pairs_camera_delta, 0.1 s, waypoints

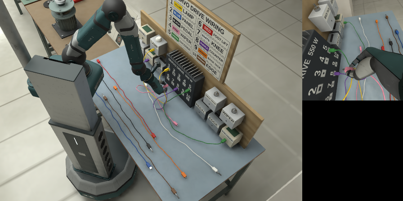R 79 -82 1530, 46 -10 88, 29 96 -4, 3, tips 15 34 125, 16 60 125, 7 45 63. Base. Camera 2158, 0 -59 -80

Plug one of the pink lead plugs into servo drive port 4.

position x=+54 y=+11 z=+17 rotation rx=+1.4 ry=+0.1 rz=+4.1 grip=-3 thumb thumb_x=+1 thumb_y=+15 thumb_z=-5 index index_x=+2 index_y=-16 index_z=-6 middle middle_x=+0 middle_y=+0 middle_z=+1 | base forward=+1 left=+0 turn_left=+0.0
